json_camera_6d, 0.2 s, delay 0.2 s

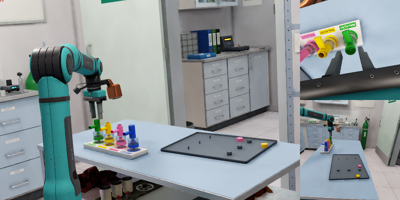R -243 74 1927, 8 98 17, -70 -7 71, 40. Camera 530, -8 -98 -17
{"arm": {"position": [-0.243, 0.074, 1.927], "rotation": [-0.709, 0.180, -0.682, -0.701, -0.067, 0.710], "gripper": 0.040}}

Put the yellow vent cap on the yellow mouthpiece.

{"arm": {"position": [-0.153, 0.051, 1.912], "rotation": [-0.801, 0.166, -0.575, -0.593, -0.091, 0.800], "gripper": 0.048}}
